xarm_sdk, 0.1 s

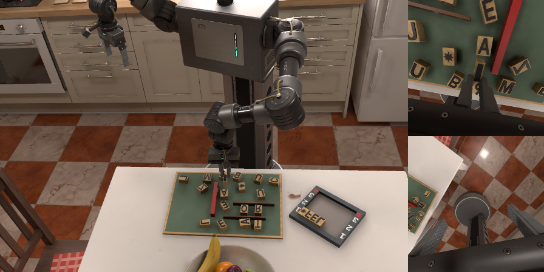R 371 -301 1191, 0 0 -100, -34 -94 0, 110. L 443 160 823, 0 0 -100, 36 -93 0, 13. Camera 1389 721 1999, -62 -42 -66, -48 87 -10
right.set_servo_cartesian([370.8, -301.2, 1191.3, -180.0, 0.1, -20.1])
right.set_gripper_position(850)
left.set_servo_cartesian([442.9, 159.9, 823.4, 179.8, 0.1, 21.3])
left.set_gripper_position(99)

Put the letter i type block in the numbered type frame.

right.set_servo_cartesian([370.6, -300.5, 1191.6, -180.0, 0.1, -20.1])
left.set_servo_cartesian([445.0, 204.6, 828.2, 179.8, 0.1, 17.3])
left.set_gripper_position(62)
